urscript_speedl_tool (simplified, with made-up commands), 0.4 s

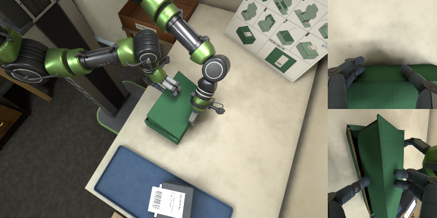R -24 595 301, 47 83 -31, 69 -56 -46, 45, tips 0 -32 130, 12 30 130, -12 30 130. L 97 651 231, 9 99 -6, -65 1 -76, 81, tips 0 50 145, 12 -48 146, -12 -48 146. Base. Camera 706, -8 93 37, 100 9 0

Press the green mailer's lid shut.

right: speedl(in_tool([-0.001, -0.027, 0.003, 0.25, 0.01, 0.01]), a=5)
right: rq_move(166)
right: set_thumb([0.000, -0.005, 0.001])
right: set_index([0.000, 0.000, 0.000])
right: set_middle([0.000, 0.001, -0.002])
left: speedl(in_tool([0.000, 0.000, 0.000, 0.00, 0.00, 0.00]), a=5)
left: rq_move(92)
left: set_thumb([0.000, 0.000, 0.000])
left: set_index([0.000, 0.000, 0.000])
left: set_middle([0.000, 0.000, 0.000])
set_base([0.000, 0.000, 0.000])
